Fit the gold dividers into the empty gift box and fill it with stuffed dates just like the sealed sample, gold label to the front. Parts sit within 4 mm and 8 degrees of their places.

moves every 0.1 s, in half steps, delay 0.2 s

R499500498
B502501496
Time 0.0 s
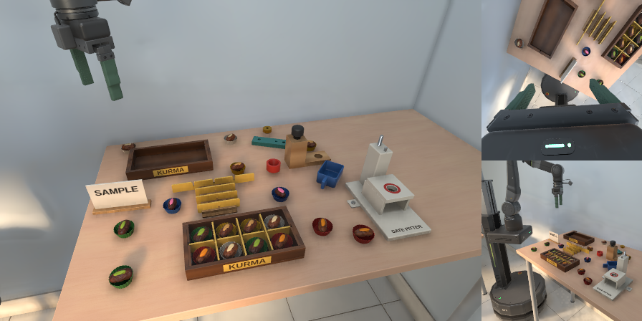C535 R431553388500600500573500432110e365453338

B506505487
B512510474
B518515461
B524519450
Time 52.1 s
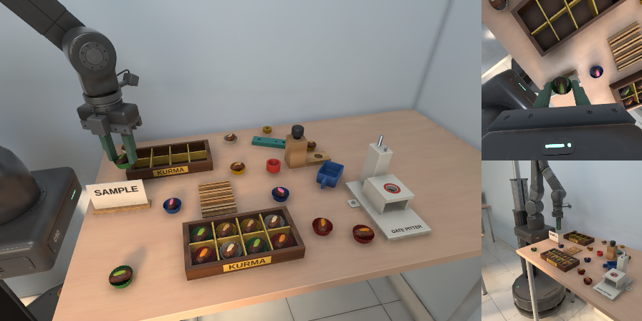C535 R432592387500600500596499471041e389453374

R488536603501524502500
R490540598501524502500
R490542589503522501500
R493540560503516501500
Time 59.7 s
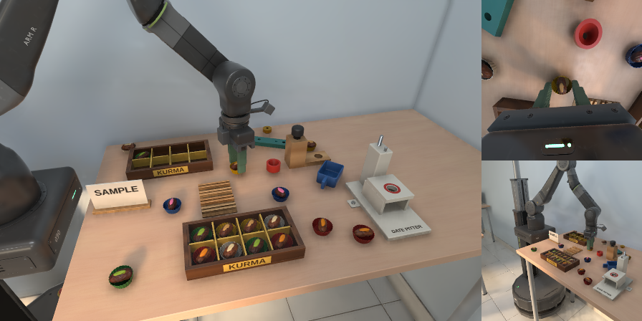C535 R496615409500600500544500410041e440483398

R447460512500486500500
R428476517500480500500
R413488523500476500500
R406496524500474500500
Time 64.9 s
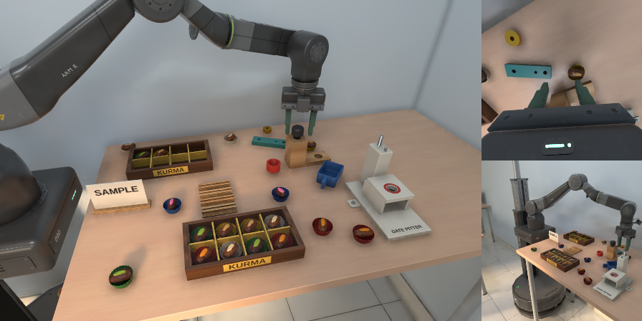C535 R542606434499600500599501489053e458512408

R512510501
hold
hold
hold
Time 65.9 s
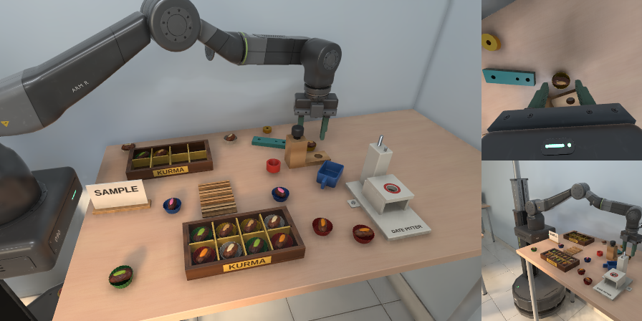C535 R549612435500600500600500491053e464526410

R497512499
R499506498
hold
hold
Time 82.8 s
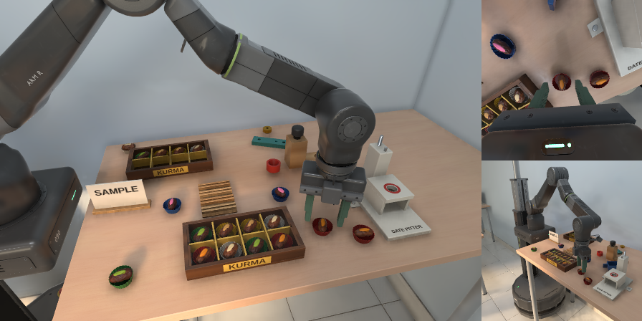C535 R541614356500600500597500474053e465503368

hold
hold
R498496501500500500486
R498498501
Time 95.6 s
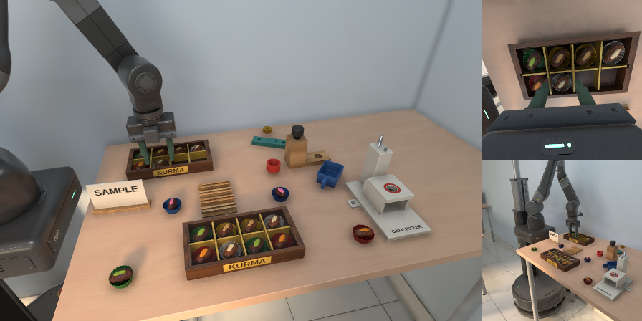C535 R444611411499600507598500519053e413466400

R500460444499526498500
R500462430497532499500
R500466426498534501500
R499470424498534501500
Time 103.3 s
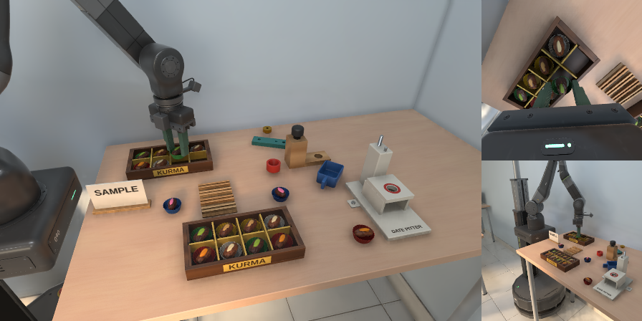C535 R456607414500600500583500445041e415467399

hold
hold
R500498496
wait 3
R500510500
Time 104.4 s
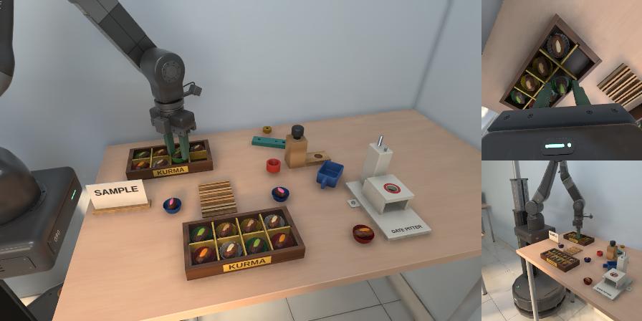C535 R457610413500600500583500445041e417469401

hold
hold
hold
hold
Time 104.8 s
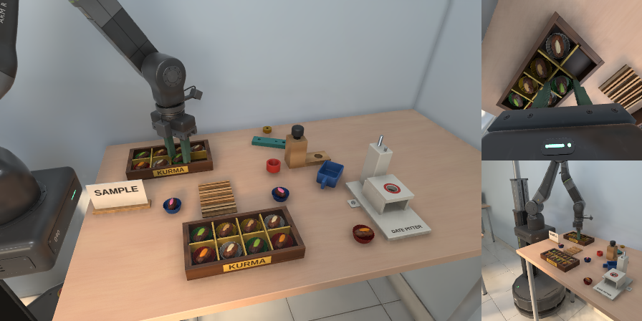C535 R457612413500600500583500445053e418469402

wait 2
R503482496502502499500
R512466489502504499500
R538470473500510500500
R563482461500516500500
R582492450501520502500
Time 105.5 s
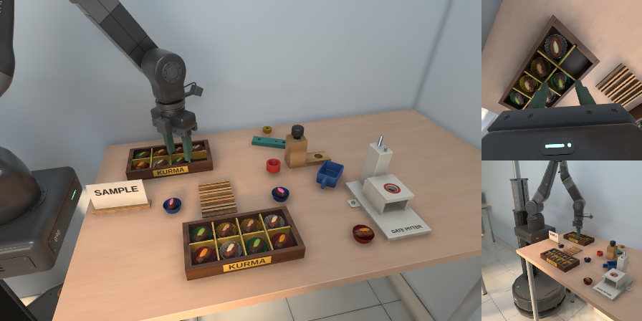C535 R458608412501600500582500443053e417467399

R590496444500522500500
R593500440500524500500
R593500440500524500500
R594498442499524498500
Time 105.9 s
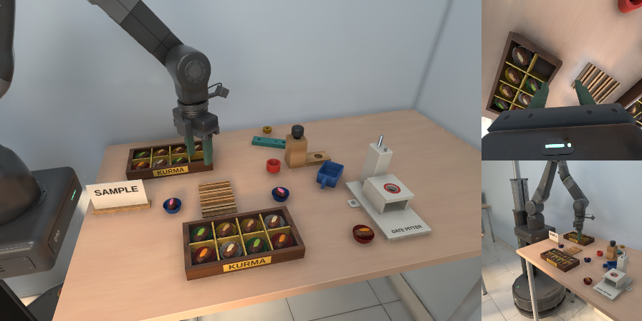C535 R475606402500600501574501432053e425469392

R592498443499524498500
R591498441499524498500
R592498443499524498500
R592500443500524500500
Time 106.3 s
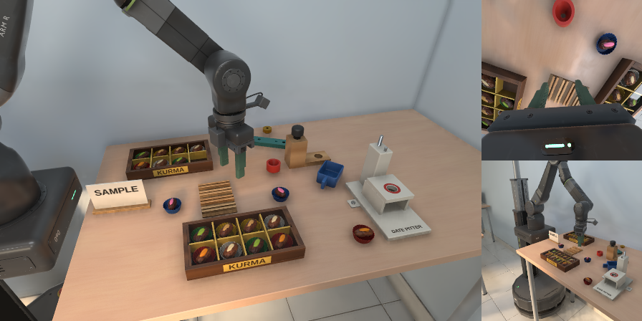C535 R495606389500600501560501420053e437475386

R592500443500522500500
R592498443499522498500
R592498443499524498500
R592498443499524498500
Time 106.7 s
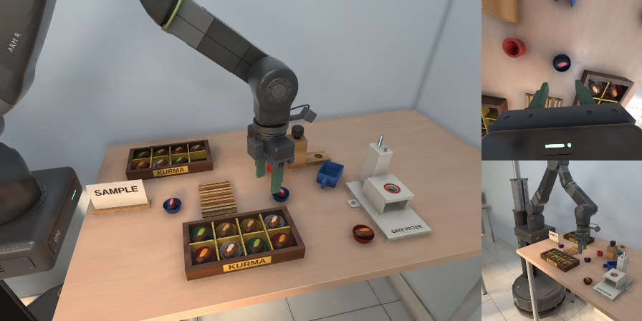C535 R516606377499600501544501410053e449484379

R592500443499524498500
R592498443500524500500
R592500443500524500500
R587502446499522498500
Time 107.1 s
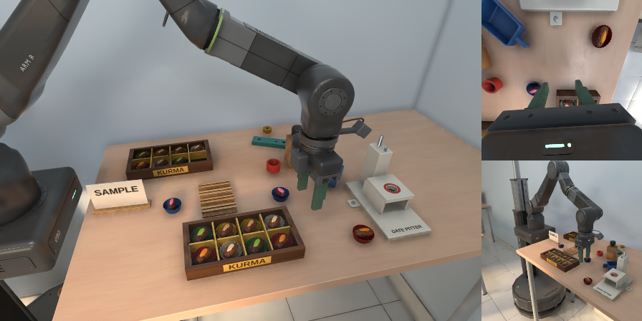C535 R537606364500600500527500404053e460496372

R579504452499520498500
R555510467499514498500
R529518483501508497500
R511512494
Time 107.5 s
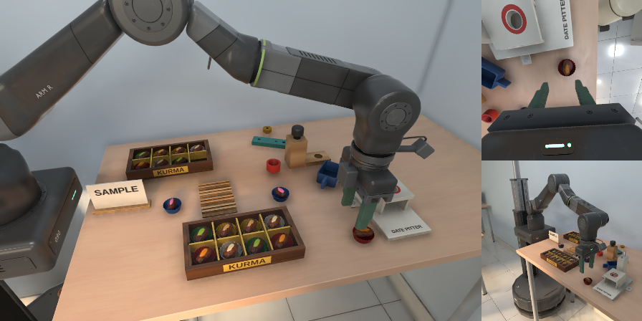C535 R556606352499600500511500401053e471514365

hold
hold
hold
hold
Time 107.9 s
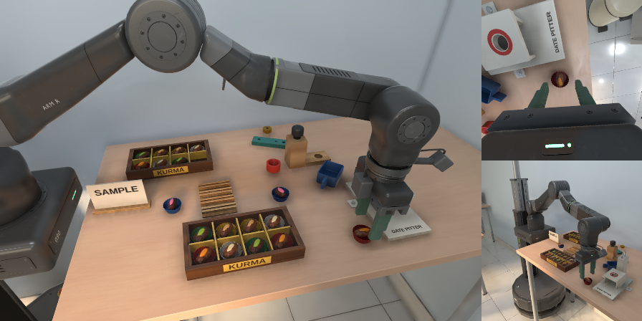C535 R560609349500600501507501400053e473520364

hold
hold
R497496504
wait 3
R499510503
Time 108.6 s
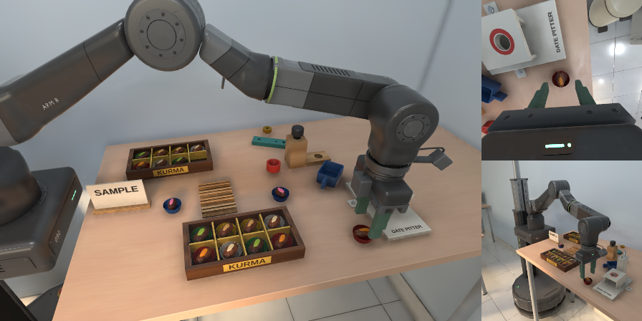C535 R560609350500600501507501400053e473520364

R501522506500502500500
R499528507
R497524504
R498518501
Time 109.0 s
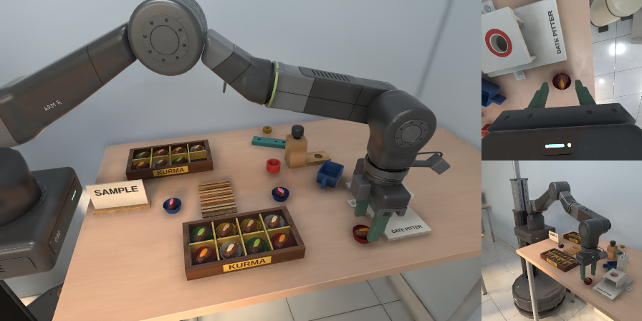C535 R561612351500600501506501400053e474522365

R498512501
R498506501
hold
R498498501500500500486
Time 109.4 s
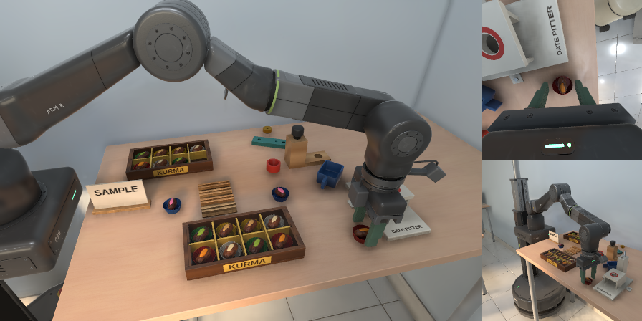C535 R560617351500600501506501400053e475524365

hold
hold
hold
hold
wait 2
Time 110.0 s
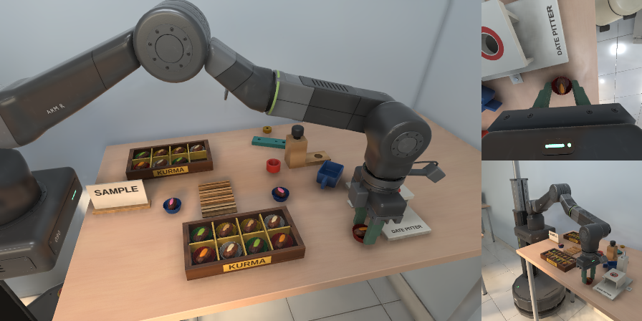C535 R560617351500600501506501400041e475524365

hold
R497474499
R495450503
R481440512498496501500
R466446522498492501500
R445460538500484500500
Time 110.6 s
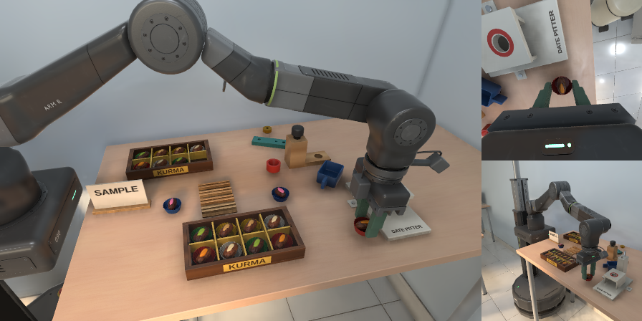C535 R560610351500600501507501400041e474521365

R426478552500478500500
R414490560500476500500
R411496562500476500500
R411498562500474500500
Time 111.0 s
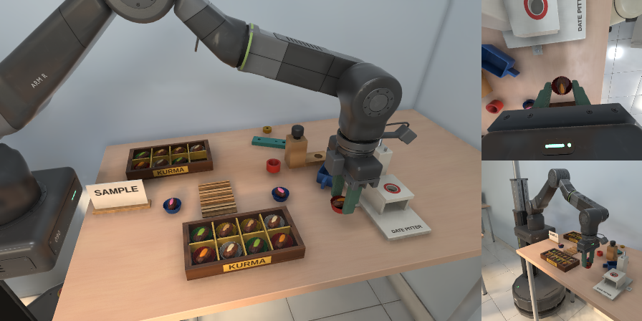C535 R547603360500600500520500402041e466505369

R409498563500474500500
R409498563500474500500
R409498563501474502500
R410498561501476502500
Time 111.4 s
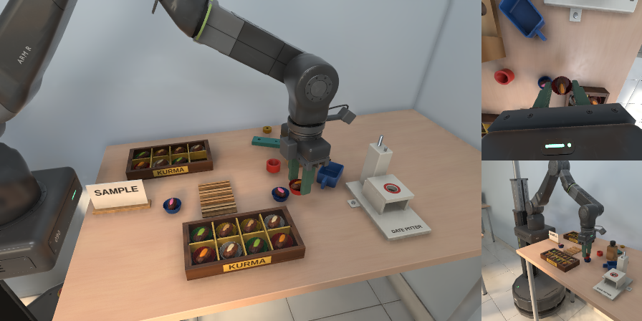C535 R527603374501600500538500408041e454490376

R410498561500476500500
R411498562500474500500
R411500562501474502500
R411500562501474502500
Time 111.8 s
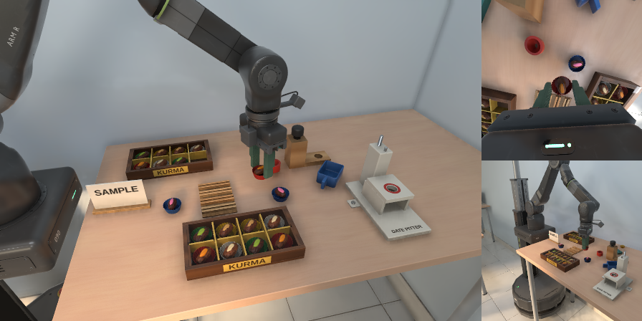C535 R508603388501600500555499417041e443480384

R408498561500474500500
R408498561500474500500
R410498561501476502500
R415500558501476502500
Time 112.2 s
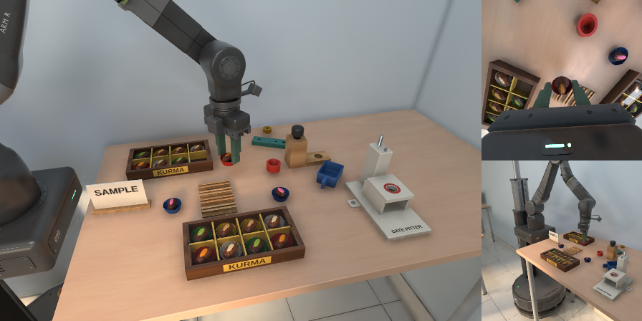C535 R488603402501600500571499429041e432473391

R423506551500478500500
R446514535500486500500
R472518519501492502500
R489514506
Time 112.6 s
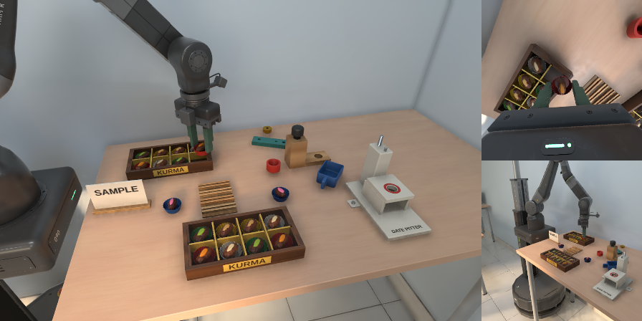C535 R471604414501600500582499442041e422469398

hold
hold
hold
hold
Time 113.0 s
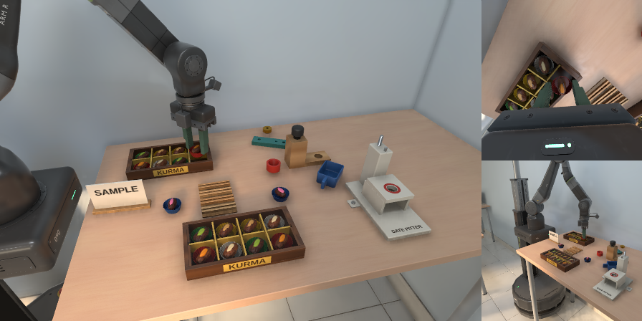C535 R469607416500600500583500444041e421470400

hold
hold
hold
R498500496
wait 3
R500500500500496500500
R500504500500492500500
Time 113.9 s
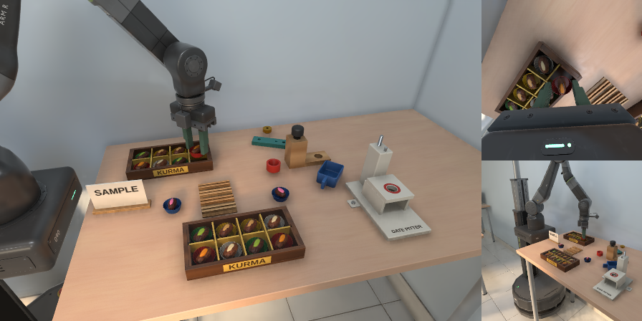C535 R469607416500600500583500444041e422470400

R498512501500492500500
R497518499502494499500
R499518498
R499514498500500500512
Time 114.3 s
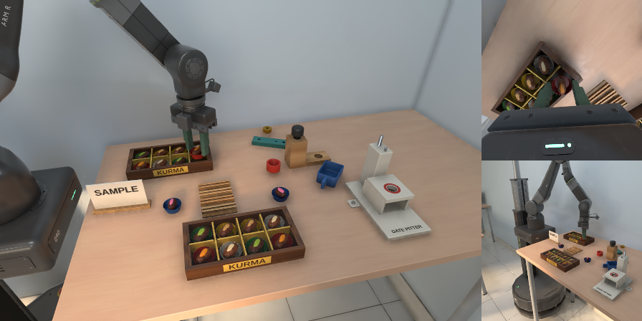C535 R469609416500600500586500448041e423471401

hold
hold
hold
R499500498
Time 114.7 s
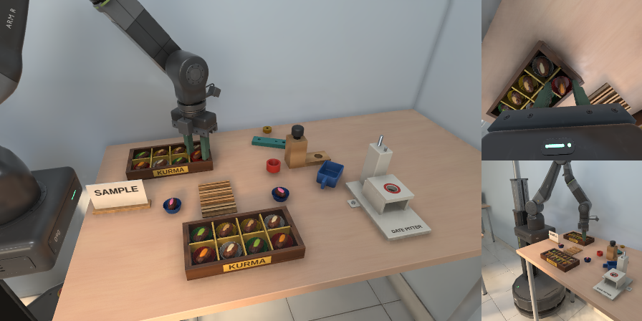C535 R469612416500600500586500449041e424473402

hold
hold
hold
R497478499
R497456499
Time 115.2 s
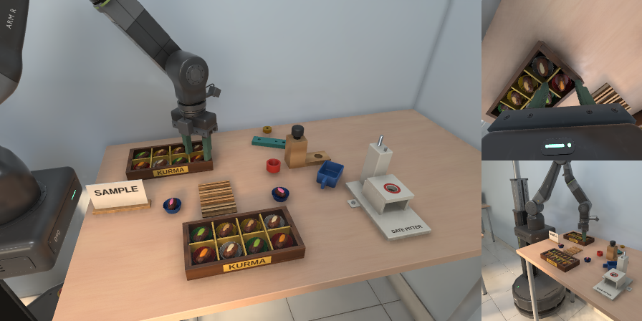C535 R469612416500600500586500449053e425473402

R494432497499500498500
R489416492
R477410487
R466412482
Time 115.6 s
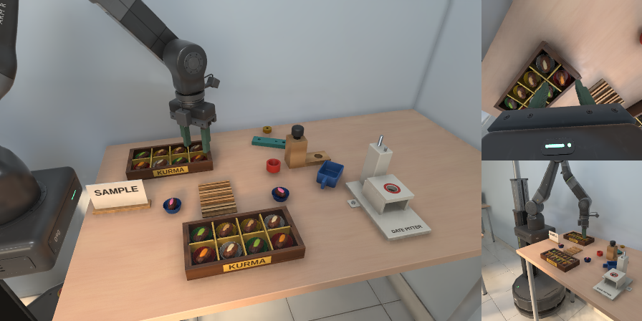C535 R469603416500600500586500449053e419468398

R457418477
R453426475
R459442478
R469460484
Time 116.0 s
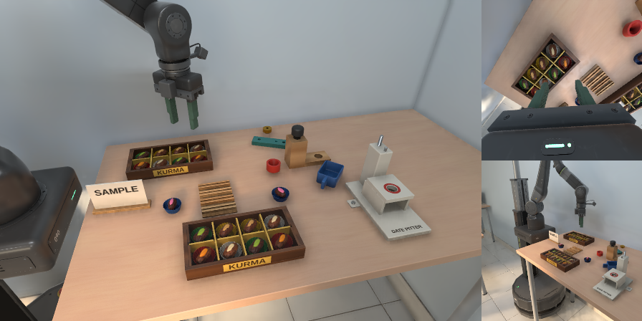C535 R462584412501600500586499449053e403458387

R485480492
hold
hold
hold
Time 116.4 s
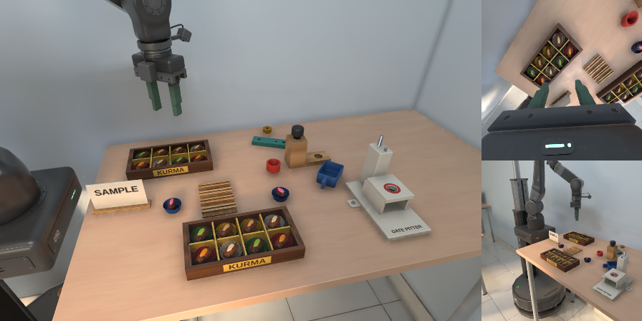C535 R455575409501600500586499449053e393454380

R499498498
hold
hold
hold
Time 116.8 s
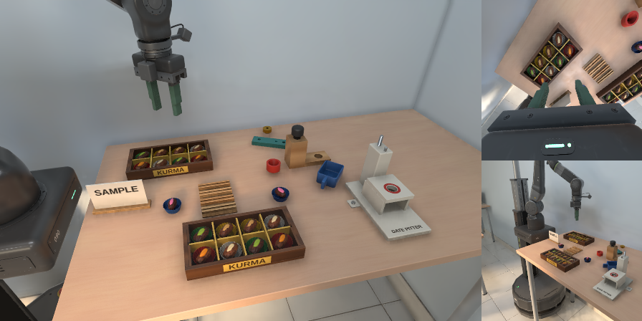C535 R455575409500600500586500449053e393454380

hold
hold
hold
hold
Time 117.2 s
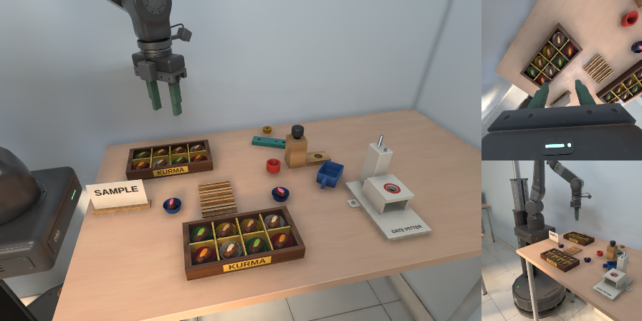C535 R455575409500600500586500449053e393454380

hold
hold
hold
hold
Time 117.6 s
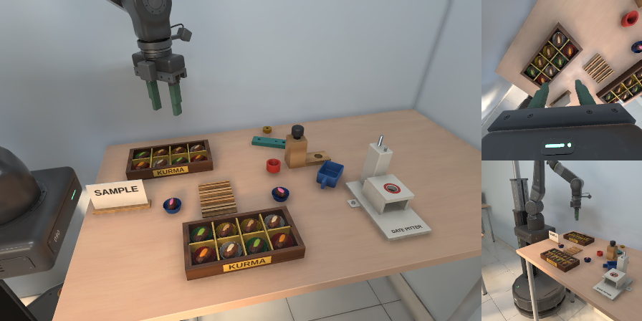C535 R455575409500600500586500449053e393454380

done
